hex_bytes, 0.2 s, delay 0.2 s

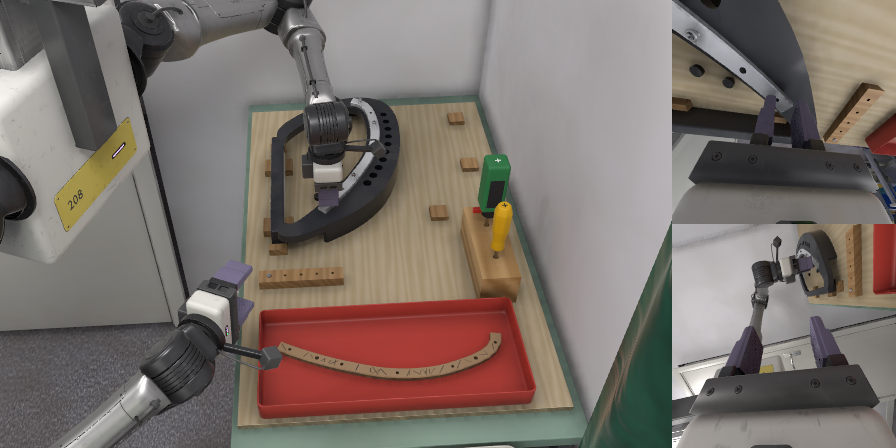R -162 841 742, 37 14 92, -5 99 -13, 60. L -34 984 1110, 0 100 0, 5 0 -100, 22. Base. Camera 1084, -1 69 72, 100 2 0

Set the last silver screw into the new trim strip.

8008008008008008005D669A9C980A800800800C36800800800
